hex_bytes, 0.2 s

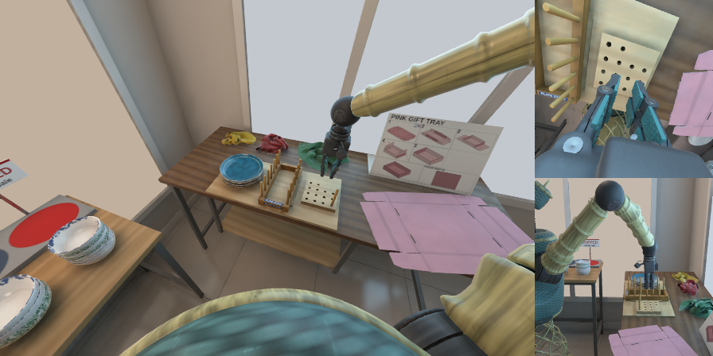R 234 447 522, 1 100 1, 94 0 -35, 22. Base. Head -11 43. Camera 610, 0 68 73, 100 0 0

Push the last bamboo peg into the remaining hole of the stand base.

6B79A8812800800800CE2800800800800800
